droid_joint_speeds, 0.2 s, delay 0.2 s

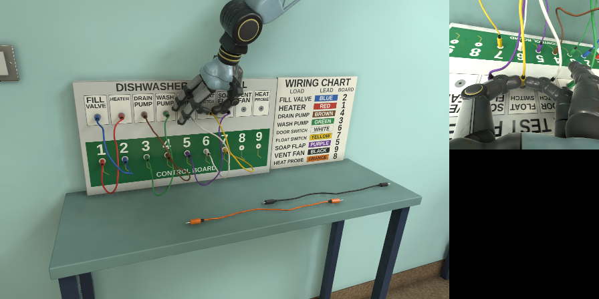R joints 32 59 54 106 -98 41 2, 829 60 238, 45 -3 -89, 22 97 8, 5, tips 0 -17 159, 30 94 176, 0 11 161, -30 94 176. Torso joints 706. Camera 118 626 450, 70 -62 -34, -66 -75 3

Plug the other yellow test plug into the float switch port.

[-0.01, -0.03, -0.03, 0.14, -0.25, -0.01, 0.30, 0.96, 0.000, -0.013, 0.005, 0.000, 0.000, 0.000, 0.000, 0.020, 0.008, 0.000, 0.000, 0.000, 0.000]
